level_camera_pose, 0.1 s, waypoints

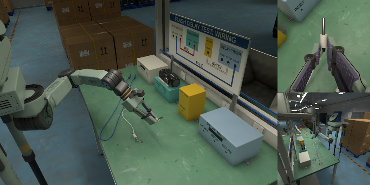R 20 598 730, 67 70 -25, -50 17 -85, 13. Base. Camera 720, -4 53 85, 100 7 0
R505649432567570475450517415013 B500500500

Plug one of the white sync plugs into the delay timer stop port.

R508649430574562474458513410000
